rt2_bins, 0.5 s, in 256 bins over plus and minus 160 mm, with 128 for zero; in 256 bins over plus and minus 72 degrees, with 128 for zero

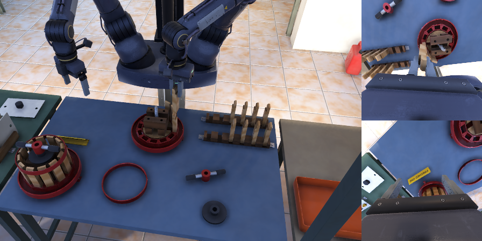R 393 -310 247, -1 0 -100, 56 83 0, 100. L 426 65 262, 0 0 -100, -32 -95 0, 15. Base. Camera 1242 119 931, -71 -3 -70, -5 100 0

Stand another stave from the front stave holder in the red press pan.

0 128 128 128 128 128 128 22 135 117 66 128 128 104 255 128 128 128
